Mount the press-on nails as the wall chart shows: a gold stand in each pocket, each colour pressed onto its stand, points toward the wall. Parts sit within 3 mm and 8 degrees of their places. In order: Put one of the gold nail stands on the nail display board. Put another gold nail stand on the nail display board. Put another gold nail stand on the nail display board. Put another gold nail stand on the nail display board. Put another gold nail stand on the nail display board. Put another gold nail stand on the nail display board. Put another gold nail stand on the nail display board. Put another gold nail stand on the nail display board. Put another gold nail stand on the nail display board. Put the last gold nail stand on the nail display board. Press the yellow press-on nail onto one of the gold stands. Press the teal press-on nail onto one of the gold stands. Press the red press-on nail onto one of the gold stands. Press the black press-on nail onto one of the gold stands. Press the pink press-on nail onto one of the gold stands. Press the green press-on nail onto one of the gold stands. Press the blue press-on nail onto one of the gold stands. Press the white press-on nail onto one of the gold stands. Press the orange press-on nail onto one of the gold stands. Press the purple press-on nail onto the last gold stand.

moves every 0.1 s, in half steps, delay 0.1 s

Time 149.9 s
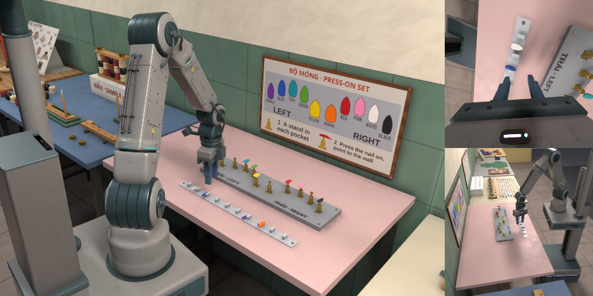C526 R492671543500600500542500591038e460545497

R483506490500536500500
R485510491500534500500
R487516491500530500500
R491520493500520500500
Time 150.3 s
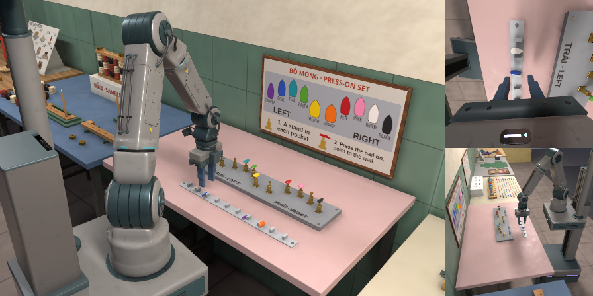C526 R488673541500600500564500577038e457545497

R496522496500510500500
R498518498
R500512500
hold
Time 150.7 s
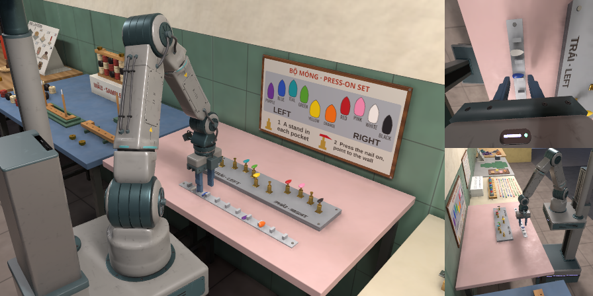C526 R487677541500600500569500572038e457546499

R500502500
hold
hold
R502512500
R504524500500502500500
